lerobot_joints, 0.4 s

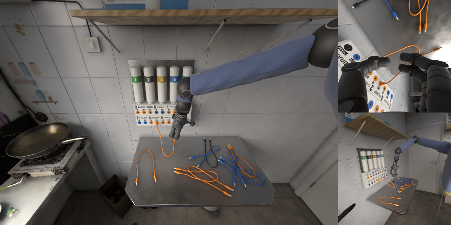R joints 116 18 -119 109 -57 1 21, 771 36 250, 28 10 -96, -90 37 -22, 20, tips 0 -22 159, 15 21 160, -15 21 160. Torso joints 719. Base. Head 7 31. Camera 147 8 778, 85 11 -52, 13 -99 0
{"j1.pos": 116.1, "j2.pos": 17.9, "j3.pos": -118.6, "j4.pos": 109.3, "j5.pos": -57.1, "j6.pos": 0.7, "j7.pos": 21.0, "grip.pos": 13, "thumb_x.pos": 0.0, "thumb_y.pos": -21.9, "thumb_z.pos": 158.7, "index_x.pos": 15.2, "index_y.pos": 20.7, "index_z.pos": 160.3, "middle_x.pos": -15.2, "middle_y.pos": 20.7, "middle_z.pos": 159.8, "t1.pos": 719.0, "forward.pos": 0.0, "left.pos": 0.0, "turn_left.pos": 0.0, "pan.pos": 7.5, "tilt.pos": 30.8}

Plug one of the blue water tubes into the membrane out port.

{"j1.pos": 118.6, "j2.pos": 30.2, "j3.pos": -125.0, "j4.pos": 113.6, "j5.pos": -50.8, "j6.pos": 10.0, "j7.pos": -20.1, "grip.pos": 13, "thumb_x.pos": 0.0, "thumb_y.pos": -21.8, "thumb_z.pos": 158.7, "index_x.pos": 15.2, "index_y.pos": 20.6, "index_z.pos": 160.4, "middle_x.pos": -15.2, "middle_y.pos": 21.1, "middle_z.pos": 159.4, "t1.pos": 719.0, "forward.pos": -0.1, "left.pos": -0.1, "turn_left.pos": 0.0, "pan.pos": 7.4, "tilt.pos": 30.8}
